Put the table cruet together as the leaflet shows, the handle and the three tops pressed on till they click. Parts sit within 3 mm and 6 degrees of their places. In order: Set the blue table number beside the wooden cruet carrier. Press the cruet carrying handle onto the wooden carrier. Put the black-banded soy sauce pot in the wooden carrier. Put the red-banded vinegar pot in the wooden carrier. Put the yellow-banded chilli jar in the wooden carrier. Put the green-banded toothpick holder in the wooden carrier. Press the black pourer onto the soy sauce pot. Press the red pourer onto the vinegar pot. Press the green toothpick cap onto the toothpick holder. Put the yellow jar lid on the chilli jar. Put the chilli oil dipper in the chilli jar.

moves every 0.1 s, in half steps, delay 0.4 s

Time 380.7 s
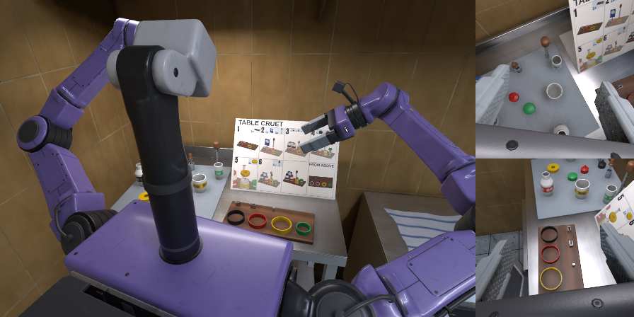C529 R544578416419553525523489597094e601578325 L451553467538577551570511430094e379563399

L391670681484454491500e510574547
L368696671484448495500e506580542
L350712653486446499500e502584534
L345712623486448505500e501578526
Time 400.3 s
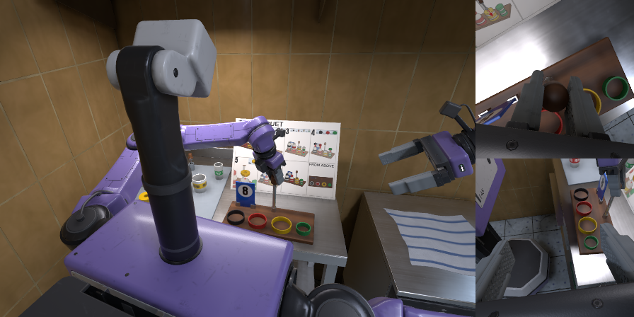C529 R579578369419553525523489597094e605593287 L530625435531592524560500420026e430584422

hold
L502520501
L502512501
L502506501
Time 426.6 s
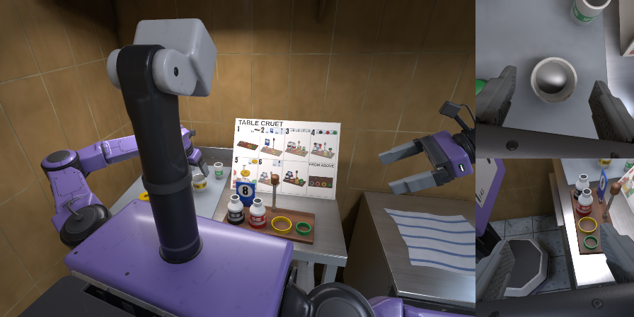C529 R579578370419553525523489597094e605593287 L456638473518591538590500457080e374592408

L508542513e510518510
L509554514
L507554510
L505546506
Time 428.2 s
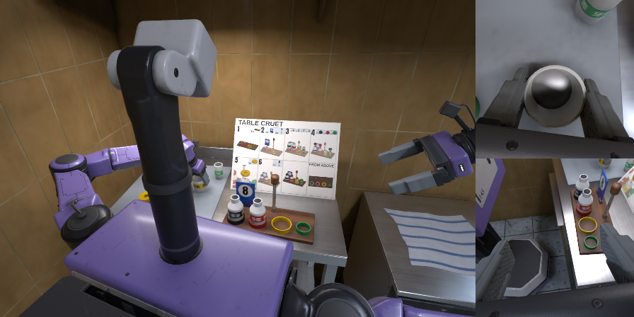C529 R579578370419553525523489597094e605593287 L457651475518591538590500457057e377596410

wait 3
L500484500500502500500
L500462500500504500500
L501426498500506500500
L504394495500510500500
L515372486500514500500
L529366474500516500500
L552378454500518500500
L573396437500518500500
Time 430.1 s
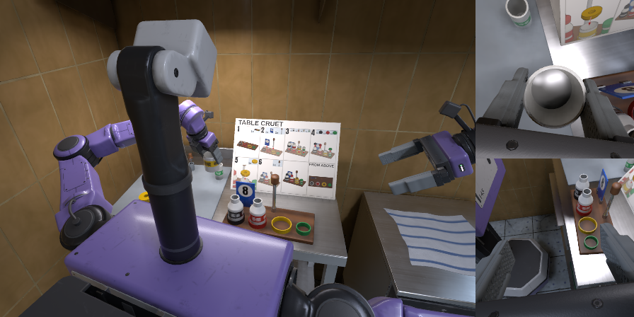C529 R579578370419553525523489597094e605593287 L476617459524591534581500441057e385583413

L615500401500516500500
L615502401500516500500
L613510403500516500500
L611524403500516497500
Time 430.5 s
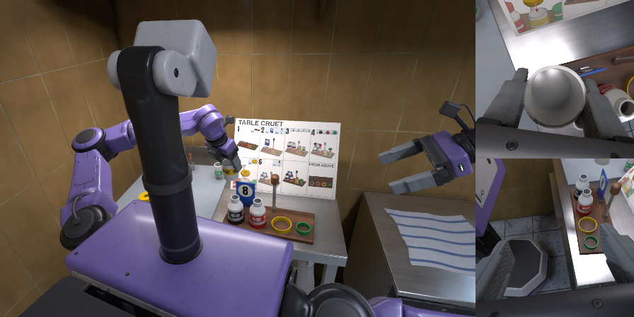C529 R579578370419553525523489597094e605593287 L497616441527591531575500434057e401578418

L600550410500518497500e601520509
L589576422500518497500
L565594441500518500500
L543600462500516500500
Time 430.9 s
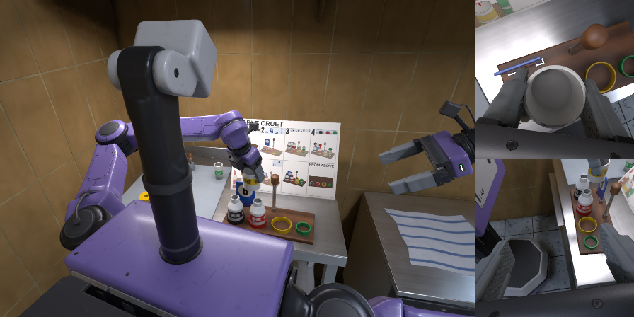C529 R579578370419553525523489597094e605593287 L515617426529591529569501428057e418575420

L523584480
L510564490500508497500
hold
L498518499
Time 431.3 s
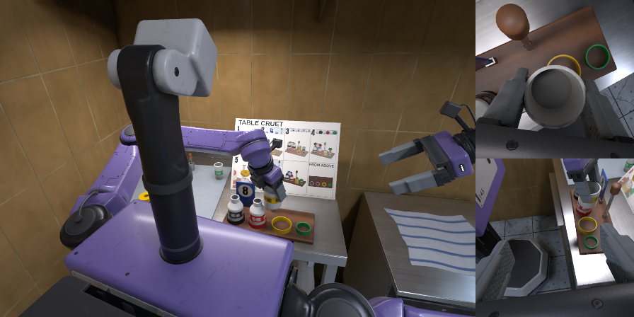C529 R579578370419553525523489597094e605593287 L528629414532591526562501422057e430581422

hold
hold
L500500500
hold
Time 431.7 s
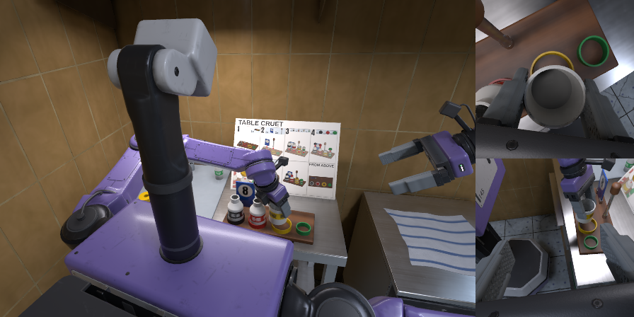C529 R579578370419553525523489597094e605593287 L531638412534591524559500419057e431585422

L502500501
L511504508
L519510514
L522518517
L519524514
L513524510
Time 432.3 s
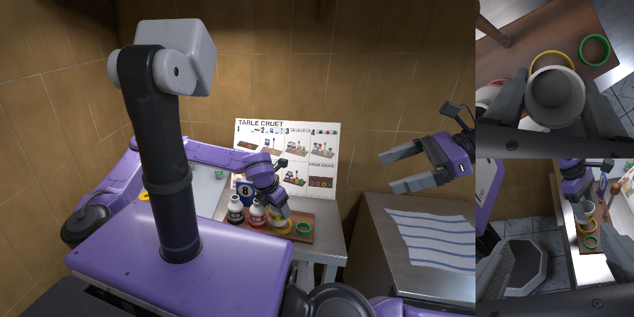C529 R579578370419553525523489597094e605593287 L531639412534591524559500419057e432586423

L506520505
L502518504
L500516500
L500520500
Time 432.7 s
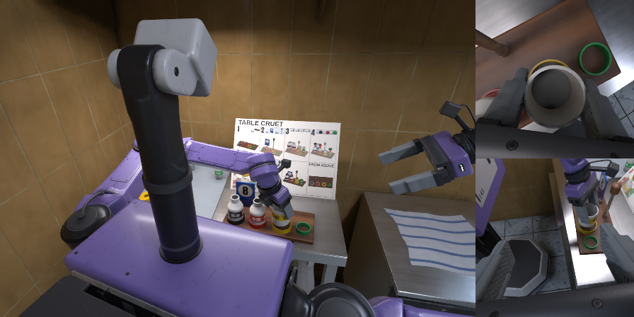C529 R579578370419553525523489597094e605593287 L534642414534591524558500419057e434588422

L498520499
L498522499
L498518499
L500512500
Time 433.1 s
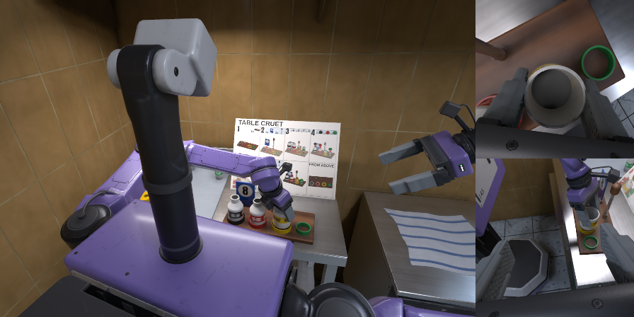C529 R579578370419553525523489597094e605593287 L534645415534591524559500419057e435589423

L500506500
hold
hold
L500502500500500500512
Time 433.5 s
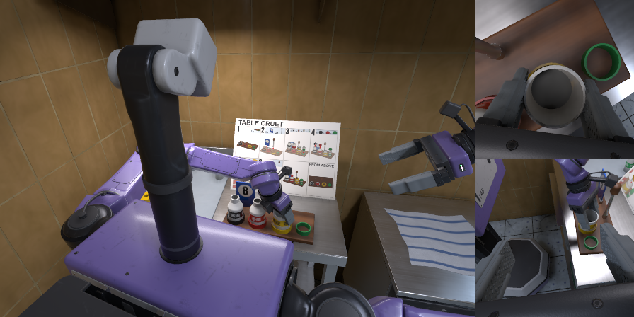C529 R579578370419553525523489597094e605593287 L534649415534591524559500419057e435591423

hold
hold
hold
L500492500
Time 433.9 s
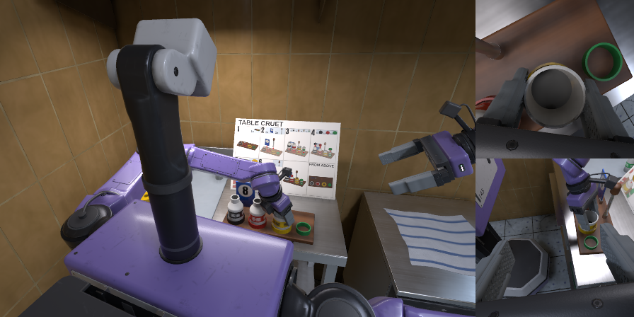C529 R579578370419553525523489597094e605593287 L534649415534591525559500419057e435591423

L500476500
L500448500500498500500
L499412502500492500500
L499384502500488500500
L499366502500486500500
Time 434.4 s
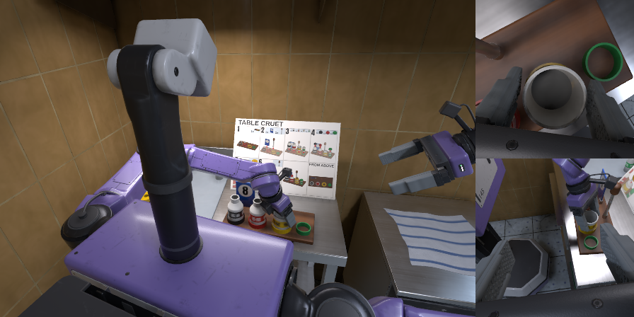C529 R579578370419553525523489597094e605593287 L534649415534591525559500419069e435590423

L491362508500484500491
L478368523501482498500
L455394546503480500500
L430434573503480500500
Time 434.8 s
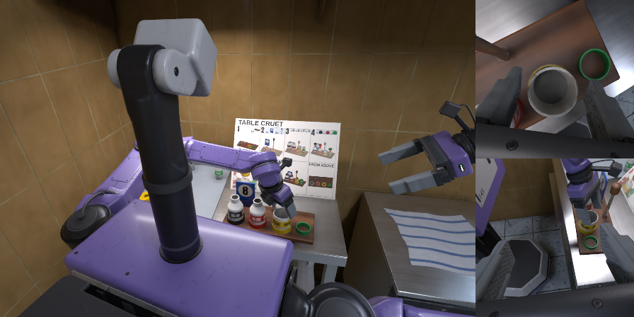C529 R579578370419553525523489597094e605593287 L534635415533591526562500421069e435582421

L410472593500480500500
L400496603500482500500
L398508609500484500500
L398512609502484501500
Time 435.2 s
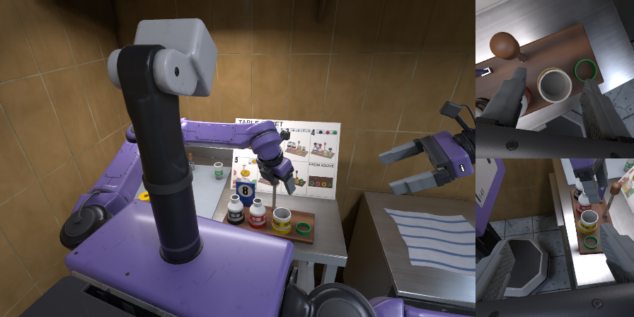C529 R579578369419553525523489597094e605593287 L530616420531590530569500428060e430573419

L399514607502484501500
L399514607503482500500e420532497
L401514611501482498500e425530493
L403514612501484498500e432528491
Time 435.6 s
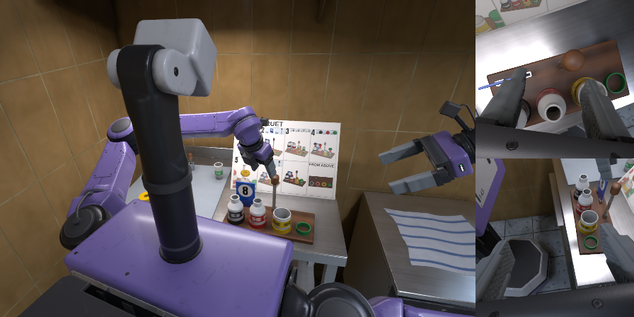C529 R579578370419553525523489597094e605593287 L515614436528590533576500435060e414575420

L406514615500484500500e444522491
L409514617502484501500
L415514619502482501500
L423514625503482500500
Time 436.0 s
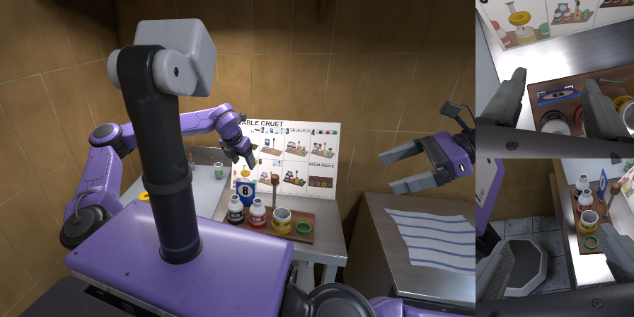C529 R579578370419553525523489597094e605593287 L501616451526590536581500441060e405579420

L431522625503482500500
L439536624503482500500
L451558606501482498500
L466578575501484498500
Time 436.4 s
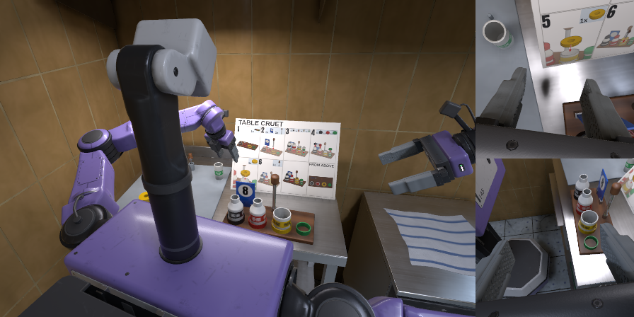C529 R579578370419553525523489597094e605593287 L487618469523590538586500448060e397582418

L480582543503486500500
L491568518503490500500
L498546506
L500524500500496500500
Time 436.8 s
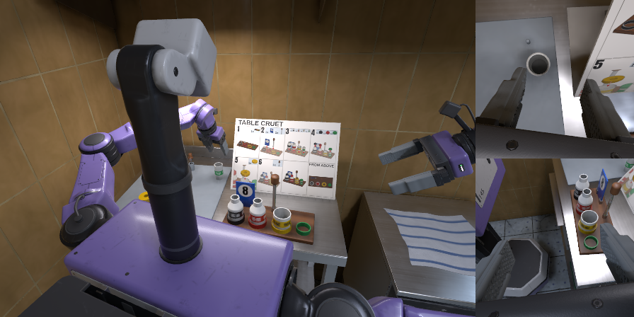C529 R579578370419553525523489597094e605593287 L476625490519589541591500458060e398586420

hold
hold
hold
L500500500
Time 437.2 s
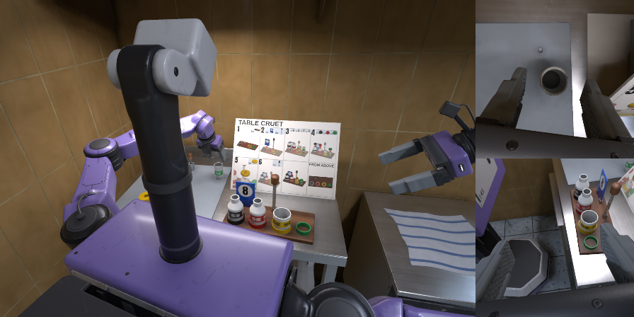C529 R579578370419553525523489597094e605593287 L474635494517589542593500463060e398590420

hold
L500506503
L504516508
L507532510
L508548513
L507556510
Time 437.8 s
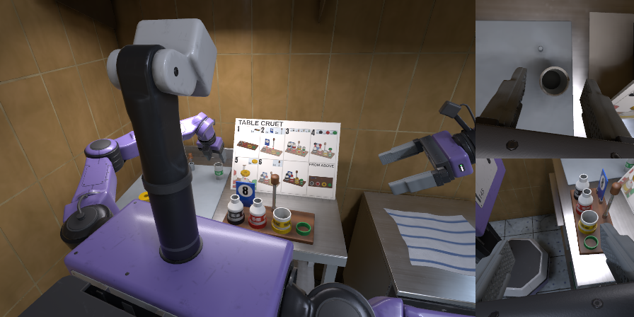C529 R579578370419553525523489597094e605593287 L474636494516589542593500464060e398590420

L504552508
L502540504
L502528501
L500516500
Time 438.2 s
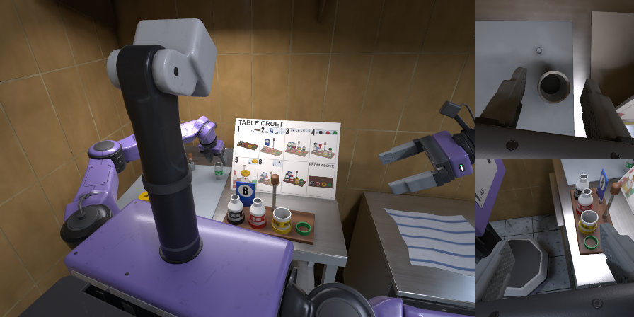C529 R579578370419553525523489597094e605593287 L475642496516589542593500464060e400592421

L500508500
L500504500500502500500
hold
L500500500500500500460
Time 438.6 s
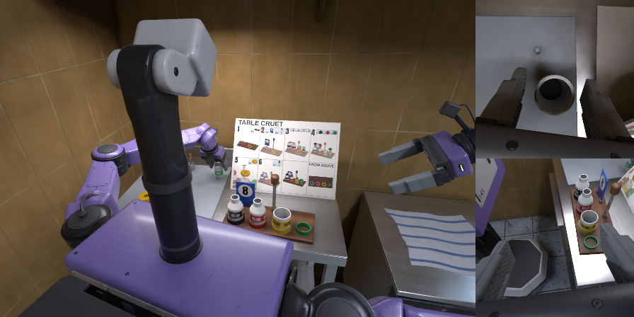C529 R579578370419553525523489597094e605593287 L476648497516589542593500464060e401595422

L500500500500500500460
L500500500500500500460
L500500500500500500490
L500498500500500500490
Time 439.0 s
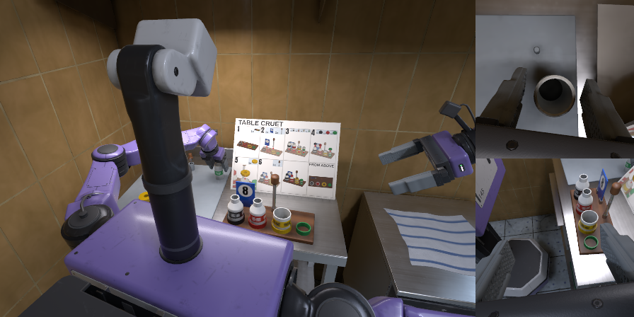C529 R579578370419553525523489597094e605593287 L476648497517589542593500463058e401595422

L500498500500500500490
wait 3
L498500499
hold
hold
L500500500
hold
hold
L500484500
L500464500500502500500
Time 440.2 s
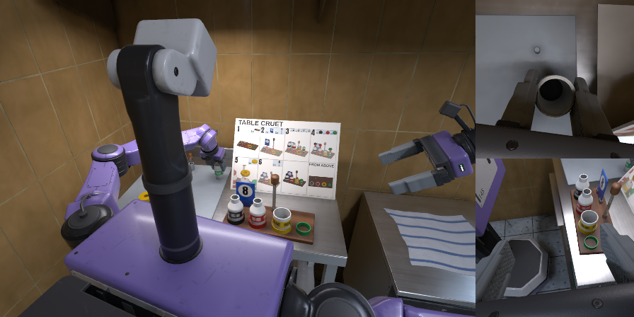C529 R579578370419553525523489597094e605593287 L476648497517589542593500463037e400595422

L501426498500506500500
L502396494500512500500
L510374483500516500500e496458492
L517368468500518500500
L531378443500518500500
L544396418500520500500
